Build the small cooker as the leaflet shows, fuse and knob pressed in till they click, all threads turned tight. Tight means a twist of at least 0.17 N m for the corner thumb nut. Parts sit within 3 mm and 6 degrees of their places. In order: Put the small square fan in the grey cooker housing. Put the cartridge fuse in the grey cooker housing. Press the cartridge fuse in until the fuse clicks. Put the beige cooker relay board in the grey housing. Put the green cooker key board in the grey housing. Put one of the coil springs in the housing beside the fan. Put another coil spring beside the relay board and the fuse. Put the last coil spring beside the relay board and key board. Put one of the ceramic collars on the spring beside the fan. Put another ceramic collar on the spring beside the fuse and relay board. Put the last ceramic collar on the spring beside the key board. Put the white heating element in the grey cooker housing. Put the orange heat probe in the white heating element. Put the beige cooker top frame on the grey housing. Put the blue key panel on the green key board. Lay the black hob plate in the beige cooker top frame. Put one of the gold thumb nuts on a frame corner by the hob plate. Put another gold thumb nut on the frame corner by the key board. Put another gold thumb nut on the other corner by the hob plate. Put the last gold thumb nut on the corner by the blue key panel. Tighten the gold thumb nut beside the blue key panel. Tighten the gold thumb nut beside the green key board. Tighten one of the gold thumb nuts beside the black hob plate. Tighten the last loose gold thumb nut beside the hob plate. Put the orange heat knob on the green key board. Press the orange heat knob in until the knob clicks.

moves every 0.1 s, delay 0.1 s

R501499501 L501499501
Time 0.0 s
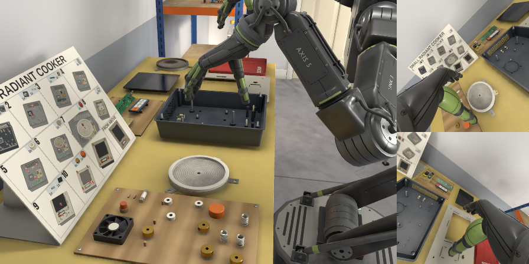C528 R533560535499600500406499534096t515488623i521606624m504606625r487607622l472604602e582519599 L512575428500600499594499467096t515512623i521394624m504394625r487393622l472396602e578580390

R501496501 L501496501
R501489501e500490499 L501489501e500491500
R501481500e499482499 L501480500e500483500
R501477500e499478499 L501475500e500478500
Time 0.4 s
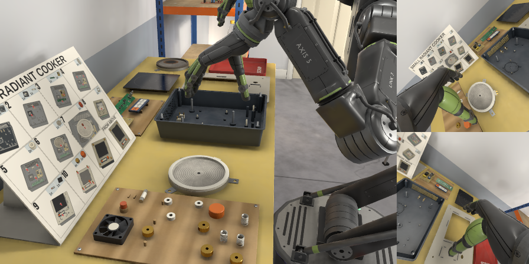C528 R533557535499600500406499534096t515488623i521606624m504606625r487607622l472604602e582518599 L512572428501600500594499467096t515512623i521394624m504394625r487393622l472396602e577578390

R502479501e499479499 L501478501e501480500
R502484501e499482500 L501484501e502485501
R501492501 L501492501
hold
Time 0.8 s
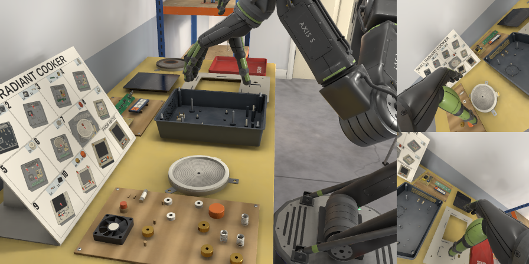C528 R533549535499600500406499534096t515488623i521606624m504606625r487607622l472604602e582509599 L512564428500600499594499467096t515512623i521394624m504394625r487393622l472396602e577569390

hold
hold
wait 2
Lr500502500
Li501500500m501500500r500520501l501508504
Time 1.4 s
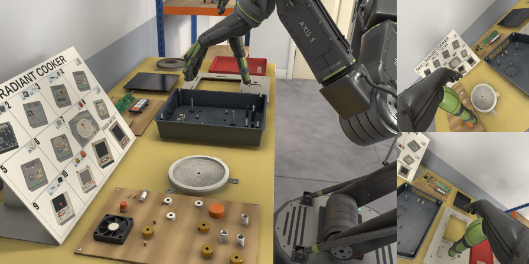C528 R533549535499600500406499534096t515488623i521606624m504606625r487607622l472604602e582508599 L512564428501600499594499467096t515512623i521394624m504394625r487393622l472396602e578569390

Li502500500m502500500r501552487l503537506
Lr502563458l507561486
Li502500500r502543447l506555457
Lr502515460l504527453
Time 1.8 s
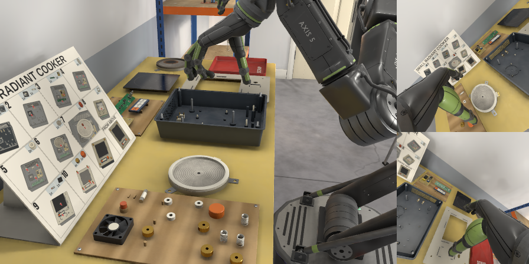C528 R533549535499600500406499534096t515488623i521606624m504606625r487607622l472604602e582508599 L512564428500600499594499467096t515512623i523395624m506394625r489455596l476447601e578569390

Lr501502486l501504471
Lr500500498l500499491
Lr500500497l501500497 B500501500
B501507504
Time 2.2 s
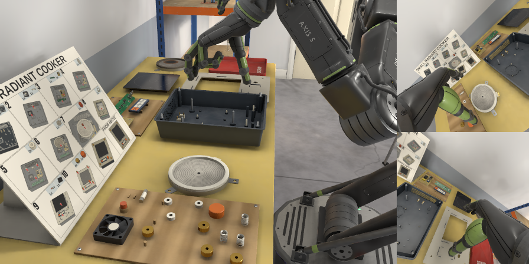C528 R533549535499600500406499534096t515488623i521606624m504606625r487607622l472604602e582508599 L512564428500600499594499467096t515512623i524395624m506394625r490460570l479461561e578569390

Ll500500499 B503518510
B505531518
B506542523
B506549527
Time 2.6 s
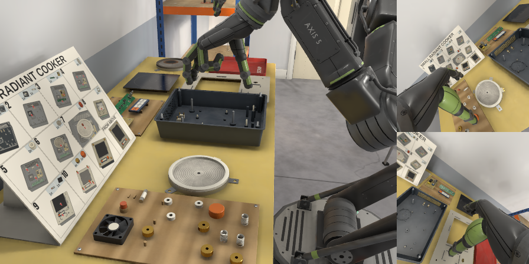C528 R528549524499600500405499531096t515488623i521606624m504606625r487607622l472604602e575508591 L511564416500600499595499470096t515512623i524395624m506394625r490460567l479461560e577569382

B506550527
B506548526
B506542523
B505532519
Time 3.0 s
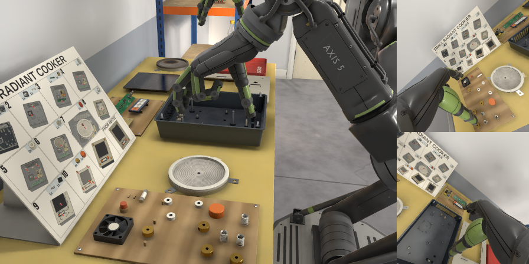C528 R517549494500600501403499523096t515488623i521606624m504606625r487607622l472604602e559508567 L509565386501600500598499478096t515512623i524395624m506394625r490460567l479461560e578569359

B503520512
hold
hold
hold
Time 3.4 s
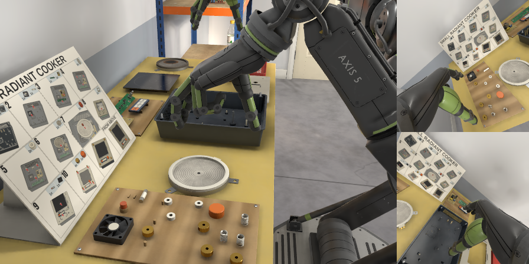C528 R514549484500600500402499520096t515488623i521606624m504606625r487607622l472604602e553508556 L509565376501600500598499481096t515512623i524395624m506394625r490460567l479461560e579569348

hold
hold
hold
hold
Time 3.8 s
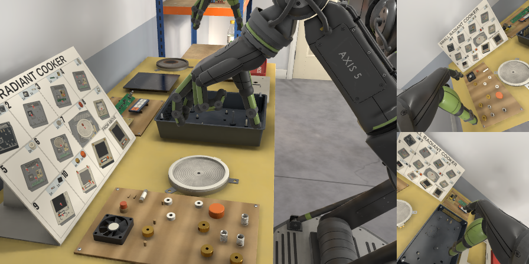C528 R514550485500600500402499520096t515488623i521606624m504606625r487607622l472604602e553508556 L509564376501600500598499481096t515512623i524395624m506394625r490460567l479461560e579569348

L502498502
hold
hold
R503496508500497500500 L496498501t500494501i500509501m500507500
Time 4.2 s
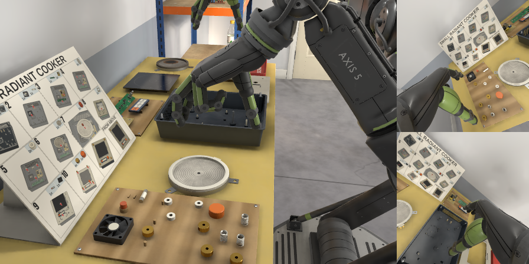C528 R514549485499600500402499520096t515488623i521606624m504606625r487607622l472604602e553508556 L509564377501600499598499481096t515512623i524395624m506394625r490460567l479461560e579569348

R504494516500494500500 L491499500t500488501i500513501m500512500
R506500530500491500500 L485507502t500492501i500507500m500512500
R508509540500487500500 L480517503t500494500i500504500m500505500
R509513546500484500500 L476525503
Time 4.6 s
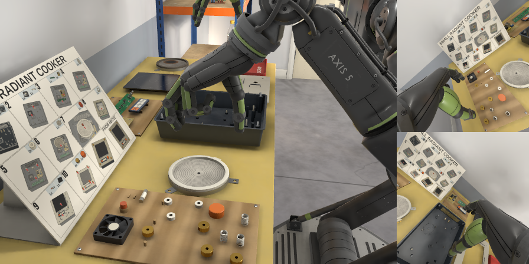C528 R515549494499600501400499510096t515488623i521606624m504606625r487607622l472604602e556510564 L504567377501600500598499481082t515502624i524405625m506406625r490460567l479461560e578567348

R510514548500484500500 L474528503500501501500t500490501i500506501m500503500r500500498l500500499
R511515548500484500500e542522548 L473529502t500495501i500502500m500503500r500500499l500499500
R512515547500483500500e547522544 L472528502t500488501i500506501m500507500r500499498l500499498
R514514548500483500500e551523539 L472529502t500503499i500498499m501500500r500500501l500500501
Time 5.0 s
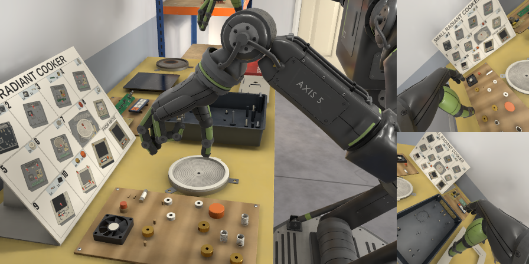C528 R520556514499600501401499485096t515488623i521606624m504606625r487607622l472604602e571520585 L492579378501600500598499480072t515495625i524409626m506408625r490460566l479461559e576569349

R515514548500484500500e554522534 L472529502r500500501
R516515547500484500500e555518527 L472529502500501501500t500507499m500497500
R518515547500483500500 L471528503i500499500
R519514546500484500500 L472529503499501501500
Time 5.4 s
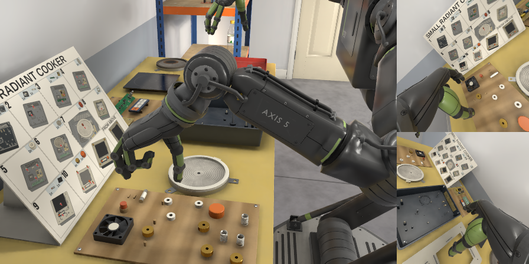C528 R526563534499600501408500461096t515488623i521606624m504606625r487607622l472604602e594529600 L479593378501600500598499479075t515498624i524408625m506408625r490460566l478461560e570572353

R520514545500484501500 L472529502
R521514545500484501500 L472528502
R522514544500484500500 L473527502
R520513540501485500500 L477524502
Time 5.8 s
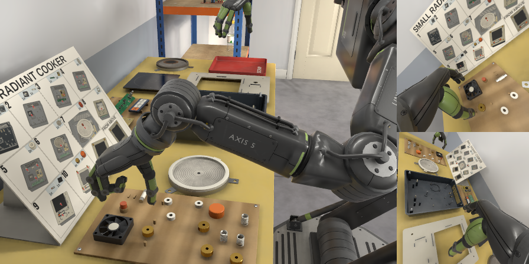C528 R535570554499600500419499441096t515488623i521606624m504606625r487607622l472604602e617535604 L467605379501600499598499478076t515499624i524408625m506408625r490460566l478461560e562576360

R517513535501487500500 L481522501500501501500
R512513524501491500500 L488517501
R507513513501495500500 L495513500
R504508505 L499507499
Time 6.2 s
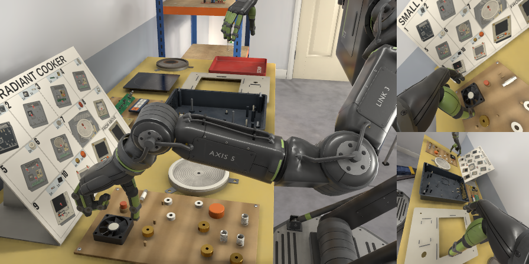C528 R541576566499600501430500428096t515488623i521606624m504606625r487607622l472604602e628536604 L460615380500600499597499477076t515499624i524408625m506408625r490460566l478461560e556579367

R502502501500499500500
L501499500
hold
L501499500
hold
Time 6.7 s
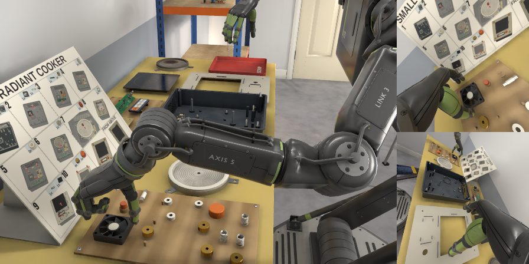C528 R542577567499600501431500428096t515488623i521606624m504606625r487607622l472604602e629536604 L460616380500600499597500477076t515499624i524408625m506408625r490460566l478461560e556580367

hold
R501498499 L502498499
hold
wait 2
L500506501
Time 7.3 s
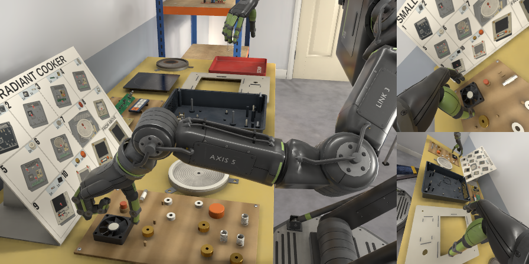C528 R542577567499600501431500428096t515488623i521606624m504606625r487607622l472604602e629536604 L460616380500600499597500477076t515499624i524408625m506408625r490460566l478461560e556580367

L500514501
L501517500
L501513500
L501507500
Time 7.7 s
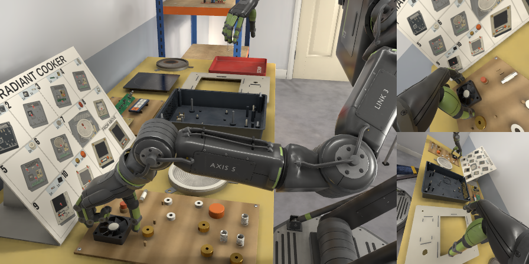C528 R542577567499600501431500428096t515488623i521606624m504606625r487607622l472604602e629536604 L460622380500600499597500477076t515499624i524408625m506408625r490460566l478461560e557581368

hold
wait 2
Lt500494500i500505500m500505500
hold
Lt500494500i500505500m500505500
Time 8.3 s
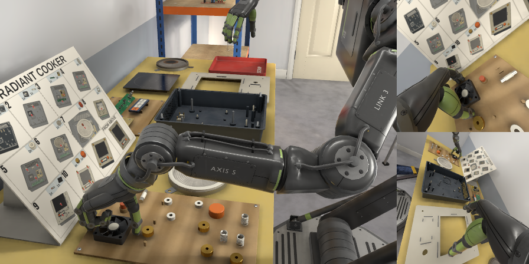C528 R542577567499600501431500428096t515488623i521606624m504606625r487607622l472604602e629536604 L460623380500600499597500477074t515498624i524409625m506409625r490460566l478461560e557582368

Lt500495500i500505500m500505500
Lt500495500i500505500m500505500
Lt500495500i500505500m500505500
Lt500495500i500505500m500505500
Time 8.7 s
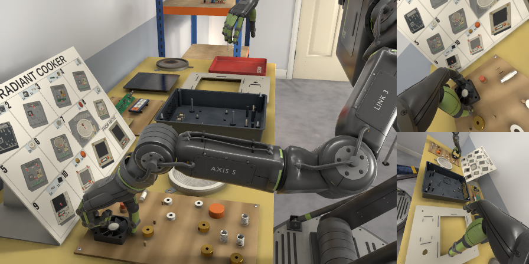C528 R542577567499600501431500428096t515488623i521606624m504606625r487607622l472604602e629536604 L460623380500600499597500477060t515491624i524416625m506416625r490460566l478461560e557582368

Lt500499500i500501500m500501500
Lt500491500i500504500m500503499r500500499l501500499
Lt501482498i499507499m500507498r500500497l501500497
Lt501477497i499510499m500510498
Lr500500497l501500497
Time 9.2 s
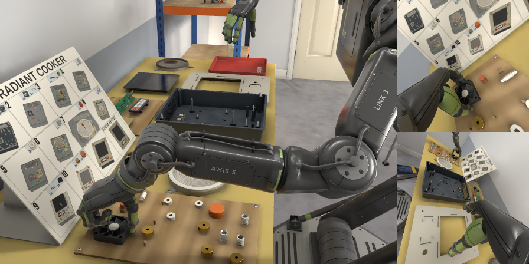C528 R542577567499600501431500428096t515488623i521606624m504606625r487607622l472604602e629536604 L460623380500600499597500477055t515488624i524418625m506418625r490460565l479461558e557582368

L500492500t501477497i499512499m500512498r500500497l501500497
L501481501r500500497
L504473508r500500497l500500498
L510471519r500500497l500500498
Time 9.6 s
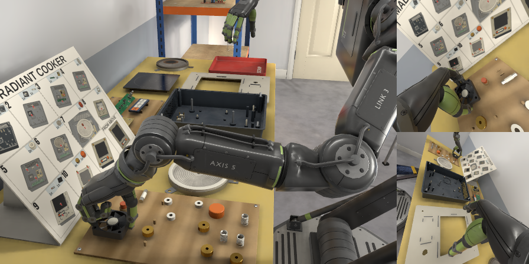C528 R542577567499600501431500428096t515488623i521606624m504606625r487607622l472604602e629536604 L460618380500600499597500477055t515488624i524418625m506418625r490460561l479461555e557581368

L516476531
L521484542r500499498l500499498
L524491548
L525493549500499500500
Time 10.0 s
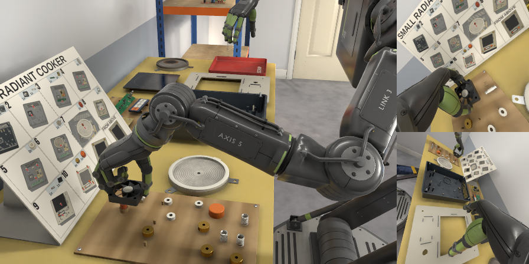C528 R542577567499600501431500428096t515488623i521606624m504606625r487607622l472604602e629536604 L467610395500600499597500477055t515488625i524418625m506418625r491460558l479460553e559582367

L525494549t502477496r499499499l500499499
L524493549
L525493549
L524492549r500499499l500499499
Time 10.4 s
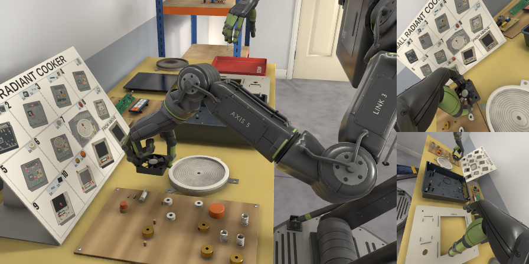C528 R542577567499600501431500428096t515488623i521606624m504606625r487607622l472604602e629536604 L478607416499600499598501479055t515488624i524418625m506418625r490459557l478459552e560586371

L524493549
L524492549
L524492548r500499499
L524493548500499500500
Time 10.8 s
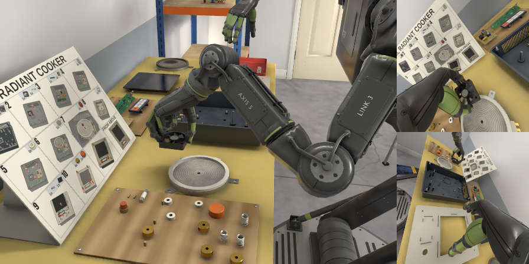C528 R542577567499600501431500428096t515488623i521606624m504606625r487607622l472604602e629536604 L488604437499600499598501479055t515488624i524418625m506418625r490458556l478458551e556591380

L525493548
L524492548
L524493548
L524494547
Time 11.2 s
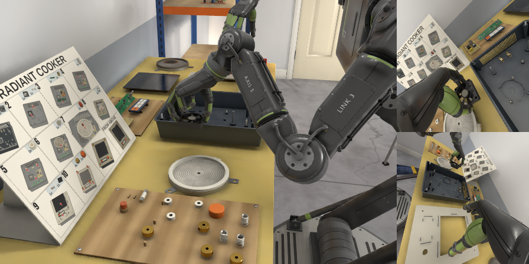C528 R542577567499600501431500428096t515488623i521606624m504606625r487607622l472604602e629536604 L498601458499600499598501480055t515488624i524418625m506418625r490457556l478458551e551595395

L522500544
L520509539
L516519529
L511526519
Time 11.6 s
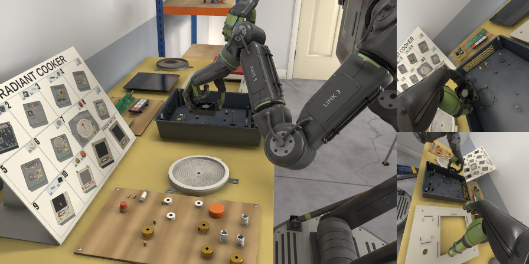C528 R542577567499600501431500428096t515488623i521606624m504606625r487607622l472604602e629536604 L507603477499600499598500480055t515488624i524418625m506418625r490457556l478458551e549597411

L506529510
L502527504
L501519500501499500500
L501508499
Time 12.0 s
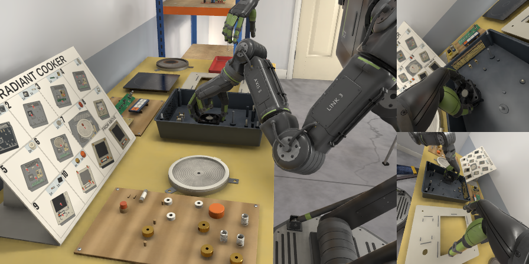C528 R542577567499600501431500427096t515488623i521606624m504606625r487607622l472604602e629536604 L510615481500600499598500480055t515488624i524418625m506418625r490457556l478458551e555602412

L501500499500500500500
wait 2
L500499499
hold
L499503498
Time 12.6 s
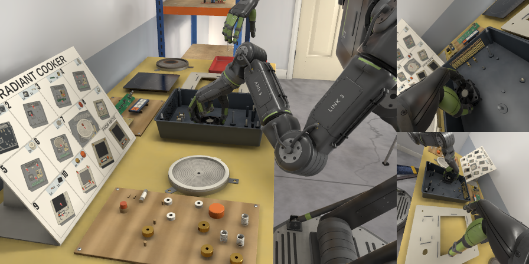C528 R542577567499600501431500428096t515488623i521606624m504606625r487607622l472604602e629536604 L510616481500600499598500480055t515488624i524418625m506418625r490457556l478458551e556602412

L499506497501499499500
L499509497
L500509499500500499500e501500496
L500506499
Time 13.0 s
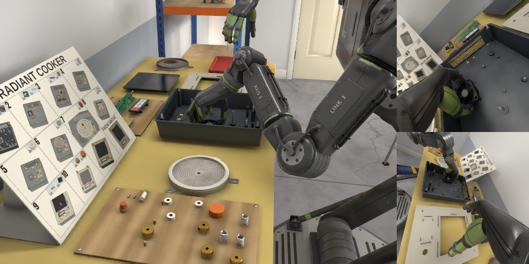C528 R542577567499600501431500428096t515488623i521606624m504606625r487607622l472604602e629536604 L509619481501600500598499481055t515488624i524418625m506418625r490457556l478458551e557603411

L500501499
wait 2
Lt500488499i500506500m500506499
Lt500501500i500501500m500501500
Lt500502500i500498500m500498500
Lt500504500i500496500m500496500
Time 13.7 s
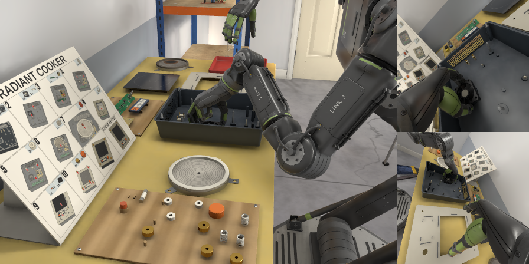C528 R542577567499600501431500428096t515488623i521606624m504606625r487607622l472604602e629536604 L509620481501600499598499481056t515489624i524418625m506418625r490457556l478458551e557603410

Lt500506500i500493500m500493500r500501502l500501501
Lr500503503l501503503
Lt500503500i500497500m500497500r500502506l500501504
Lr500501504l500501503
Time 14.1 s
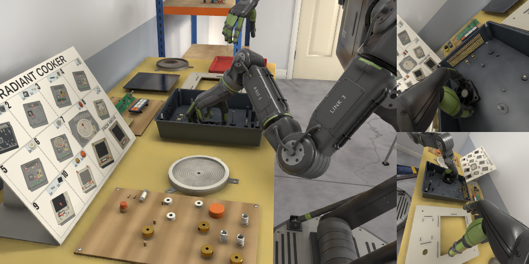C528 R542577567499600501431500428096t515488623i521606624m504606625r487607622l472604602e629536604 L509621481501600499598499481068t515495624i524412625m506412625r490459557l478459552e557603410

Lt500499500r500500503l500500506
Lr500500502
Lr500500502
Lr500500502
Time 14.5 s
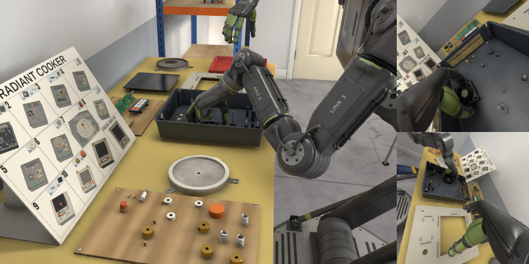C528 R542577567499600501431500428096t515488623i521606624m504606625r487607622l472604602e629536604 L509621481501600499598499481069t515495624i524411625m506411625r490460562l478461558e557603410

L501494499r500500502
L501486499r500500502
L500481499r500500502
L500481499
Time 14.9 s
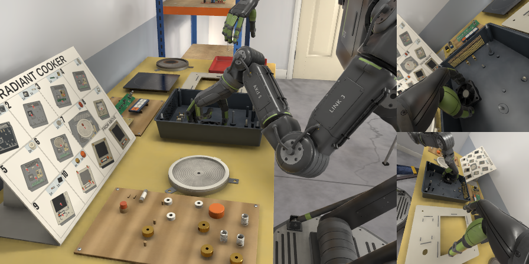C528 R542577567499600501431500428096t515488623i521606624m504606625r487607622l472604602e629536604 L509618481501600499598499481069t515495624i524411625m506411625r490460565l478460559e556602411

L500486499
L501493499
hold
hold
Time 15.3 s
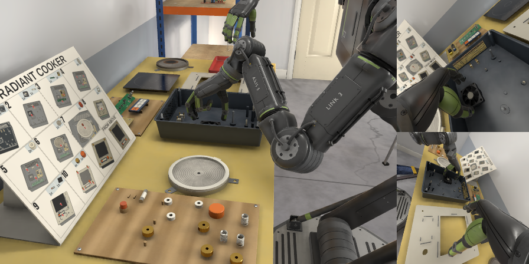C528 R542577567499600501431500428096t515488623i521606624m504606625r487607622l472604602e629536604 L509612481501600499598499481069t515495624i524411625m506411625r490460566l478460559e554601412

hold
Lm500501500
Lt500504501i498495501m499512498
Lt500510500i495489500m499534481
Lt500515499i493486499m499540463
Lt500513498i493489498m500529457
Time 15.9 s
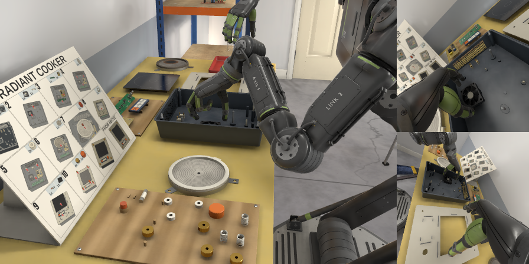C528 R542577567499600501431500428096t515488623i521606624m504606625r487607622l472604602e629536604 L509612481501600499598499481069t515499625i522406626m506426621r490460566l478460559e554601412

Li497494498m501513472
Li498498499m501504485
Lm501502493
hold
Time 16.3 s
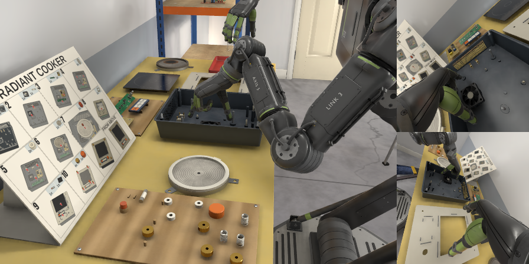C528 R542577567499600501431500428096t515488623i521606624m504606625r487607622l472604602e629536604 L509612481501600499598499481070t515512623i516397625m506456579r490460566l478460559e554601412

L500493499t500489502i499512501m500500498
L499482497t500489501
L496474490t500486501i500512500
L490474478t500490500i500509500
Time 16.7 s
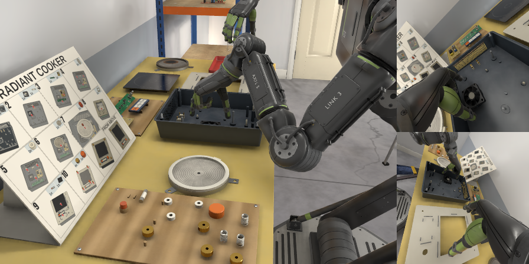C528 R542577567499600501431500428096t515488623i521606624m504606625r487607622l472604602e629536604 L509609480501600499598499481057t515504625i515407626m506457574r490460566l478460559e552600413

L484483467t500489500i500510500
L480496459t500488500i500512500
L478505455t500489500i500510500
L478508454500499501500t500490500i500512500e509495461
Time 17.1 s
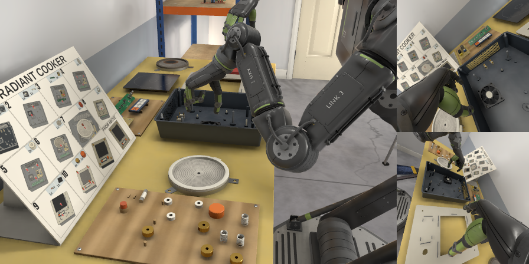C528 R542577567499600501431500428096t515488623i521606624m504606625r487607622l472604602e629536604 L503603468501600499598499481038t515491625i515419626m506457574r490460566l478460559e550597405

L478509454t500491500i500512500
L478509454t500491500i500507500
L478509454
L477509454t501495499i501508498m500500499r500500499
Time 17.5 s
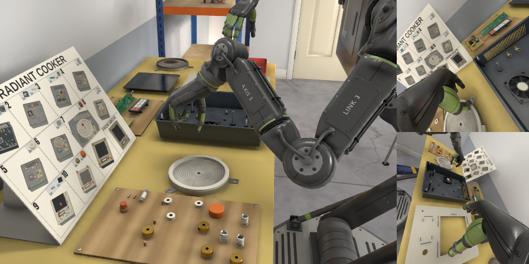C528 R542577567499600501431500428096t515488623i521606624m504606625r487607622l472604602e629535604 L493607448501600499598499481020t515479625i515432626m506457574r490460566l478460559e554595389

L478509455t500496500i500502500m500500501r500499500
L478509454t500494499i501507499m500500499
L478509454t500487497i501512497m500500497r500499498l501500498
L478509454500499501500t499499500i499499500m500499500r500500501l501501500
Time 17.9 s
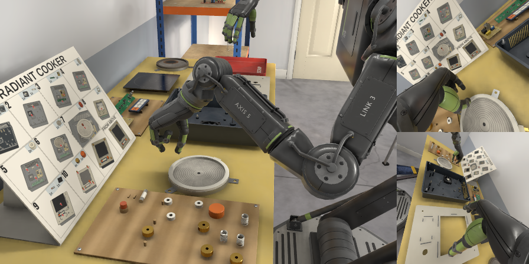C528 R542577567499600501431500428096t515488623i521606624m504606625r487607622l472604602e629535604 L483611429501600499598499481012t515473624i516436625m506457574r490459566l478460559e558591378

L479509457i499494501m500500502r500501501
L481508461t500506502m500500502
L485508470m500500501
L491511481
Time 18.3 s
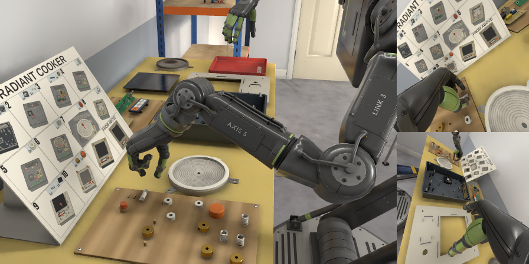C528 R542577567499600501431500428096t515488623i521606624m504606625r487607622l472604602e629535604 L473615411500600499598500482010t515471624i515435625m506456574r490460566l479461559e560587371

L496510491
L499505497
hold
hold
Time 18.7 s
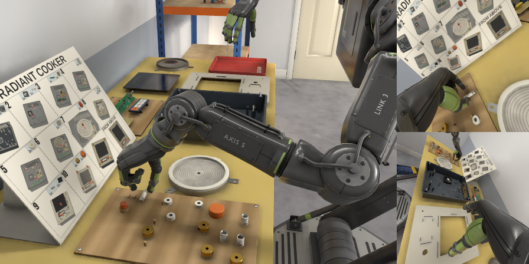C528 R542577567499600501431500428096t515488623i521606624m504606625r487607622l472604602e629535604 L470619406500600499598500482012t515472625i515434625m506456575r490460566l479461559e561587370

hold
hold
L502504500
L502508501
L502510500500501500500
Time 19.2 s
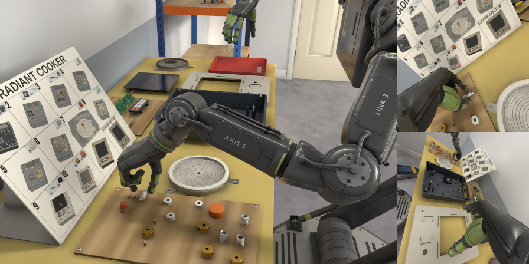C528 R542577567499600501431500428096t515488623i521606624m504606625r487607622l472604602e629535604 L471620406500600499598500482012t515472625i515434625m506456575r490460566l479461559e561587370

L501508500
L501505499
hold
hold
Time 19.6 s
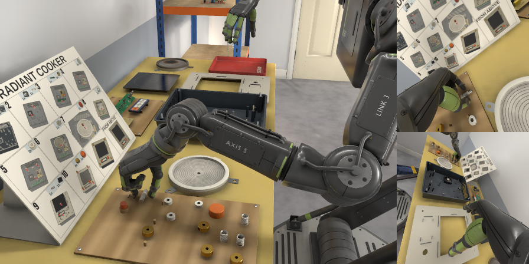C528 R542577567499600501431500428096t515488623i521606624m504606625r487607622l472604602e629535604 L471623406499600499598501481012t515472625i515435625m506456575r490460566l479461559e562588371

L501502500
Lt500493500i500504501
Li500504500
Lt500493500i501505500
Lt500494500i501507500
Lt500494500
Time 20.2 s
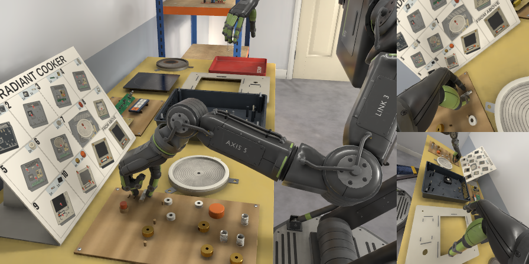C528 R542577567499600501431500428096t515488623i521606624m504606625r487607622l472604602e629535604 L471622406499600499598501481004t515466625i515437626m506456575r490460566l479461559e562588371

Lt500494499i501508499
Lt500494500i501510499
Lt500496499i501505499
Lt500492497i501509497m500500498r500499498l500499499
